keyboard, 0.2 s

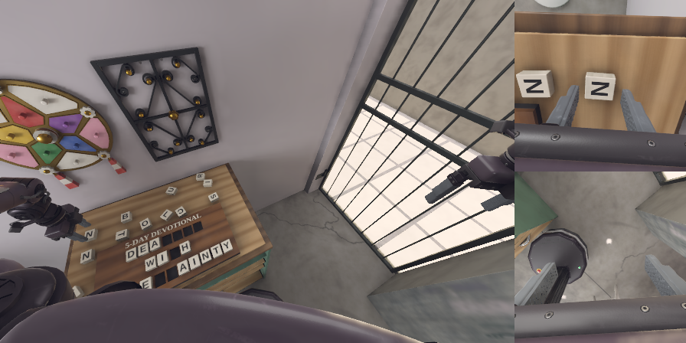R 467 345 202, 0 100 0, 99 0 -16, 110. L -675 665 253, 0 100 0, -39 0 92, 52. Base. Camera 725, 0 76 64, 100 0 0

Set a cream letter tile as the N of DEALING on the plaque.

L> f14
